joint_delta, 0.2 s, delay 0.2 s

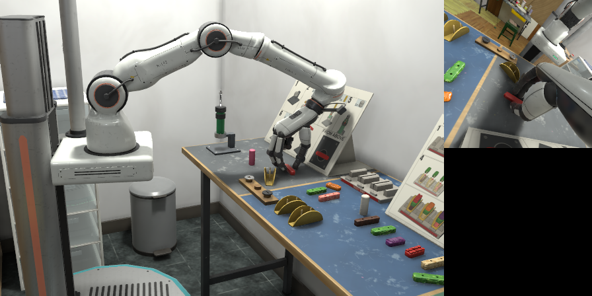R joints 1 58 59 -47 126 132, 634 -38 24, -1 -1 -100, -100 -7 1, 23, tips 22 47 175, 33 90 177, 9 91 176, -14 57 92, -30 56 83. Torso joints 466. Base. Camera 179 -1395 549, 16 94 -32, 99 -16 1

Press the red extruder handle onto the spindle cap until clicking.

R500498503503495502507t499495502i501502501m500501501r500500501l500500501 B500500500
